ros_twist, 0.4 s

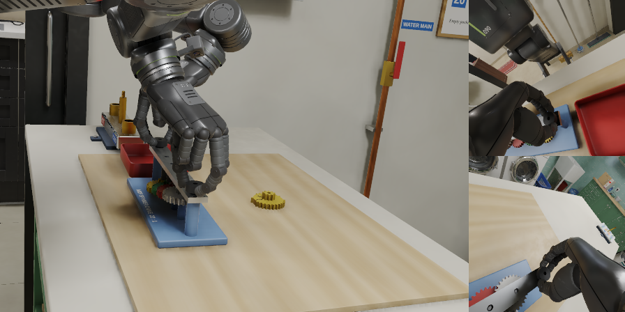R 437 -120 98, 0 0 -100, 56 -83 0, 18, tips 13 30 124, 24 63 125, 6 63 126, -10 43 56, -22 42 51. L 442 105 99, -1 0 -100, 98 20 -1, 17, tips 16 -30 124, 23 -61 125, 6 -62 125, -10 -43 56, -22 -42 51. Base. Camera 194 -827 355, 37 89 -28, 93 -36 10

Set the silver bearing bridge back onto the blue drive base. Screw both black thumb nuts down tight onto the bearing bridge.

right_twist: {linear: {x: 0.001, y: 0.002, z: 0.000}, angular: {x: 0.00, y: 0.00, z: -0.30}}
right_gripper: {position: 0.003}
right_thumb: {thumb_x: 0.004, thumb_y: -0.001, thumb_z: -0.003}
right_index: {index_x: 0.000, index_y: 0.000, index_z: 0.000}
right_middle: {middle_x: 0.000, middle_y: 0.000, middle_z: 0.000}
right_ring: {ring_x: 0.000, ring_y: 0.000, ring_z: 0.000}
right_little: {little_x: 0.000, little_y: 0.000, little_z: 0.000}
left_twist: {linear: {x: -0.001, y: 0.000, z: -0.002}, angular: {x: 0.00, y: 0.00, z: 0.00}}
left_gripper: {position: 0.002}
left_thumb: {thumb_x: 0.000, thumb_y: 0.000, thumb_z: 0.000}
left_index: {index_x: 0.000, index_y: 0.000, index_z: 0.000}
left_middle: {middle_x: 0.000, middle_y: 0.000, middle_z: 0.000}
left_ring: {ring_x: 0.000, ring_y: 0.000, ring_z: 0.000}
left_little: {little_x: 0.000, little_y: 0.000, little_z: 0.000}
cmd_vel: {linear: {x: 0.000, y: 0.000}, angular: {z: 0.000}}
